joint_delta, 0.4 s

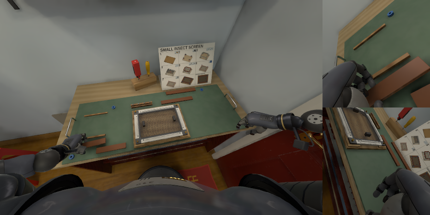R joints 88 107 -109 119 111 -46 -55, 335 -406 957, 0 0 -100, 62 78 0, 14, tips 15 26 124, 16 68 125, 6 43 74, -10 40 66, -21 39 60. L joints 64 99 -122 130 -7 -41 103, 294 420 841, 0 0 -100, -97 -25 0, 14, tips 17 -26 107, 17 -67 108, 6 -44 68, -10 -40 60, -21 -40 54. Torso joints 755. Base. Head 0 55. Camera 123 0 1456, 57 0 -82, 0 -100 0

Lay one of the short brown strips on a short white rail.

R500498500499500500501501t500500500i499500500m500500500r500500500l500500499 L479502658531721524258486t500495498i501507497m500500496r500499497l500499497 B500500500
